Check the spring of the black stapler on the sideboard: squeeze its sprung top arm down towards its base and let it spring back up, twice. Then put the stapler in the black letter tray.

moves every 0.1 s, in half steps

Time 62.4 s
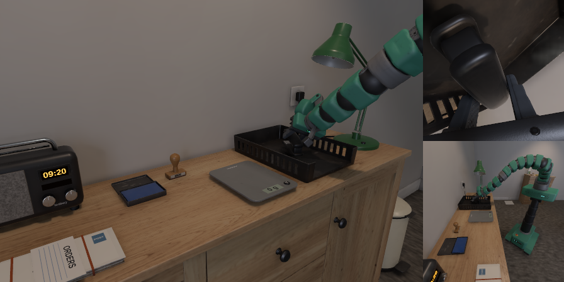C518 R570582500467561572409460492036e619499418

R503534499
R501528496
R503512499
R501506496
hold
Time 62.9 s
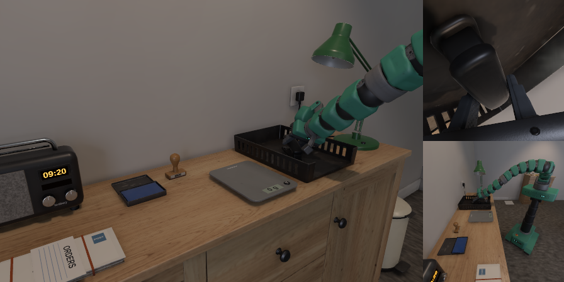C518 R570587499466561572409460491036e615508412

hold
hold
R504502499498502499530
R504500499
hold
R504494499
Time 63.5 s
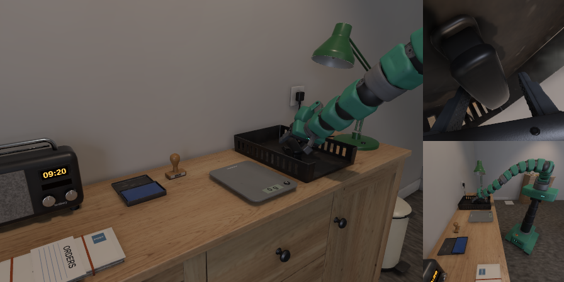C518 R570587499467561572409460492066e615507414

R508486494e518474521
R513474488e534456529
R520458480e549444530
R526448469e564436529
R532438463500498500507e575432529
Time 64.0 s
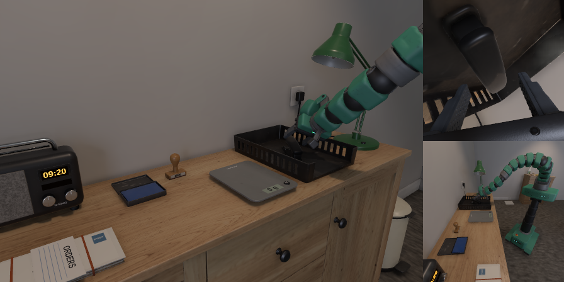C518 R574580495468561572408461492066e625495419

R539434457
R542434449498500499537
R542438443497500501500
R541442438497498501509
R542452441
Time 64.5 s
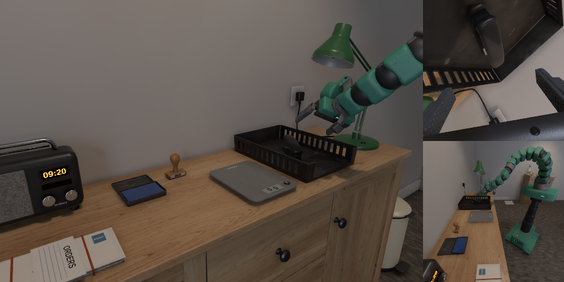C518 R585564481467561572409460492110e648482422

R538462448
R524476468500500500500
R509490486
Re464464500
hold
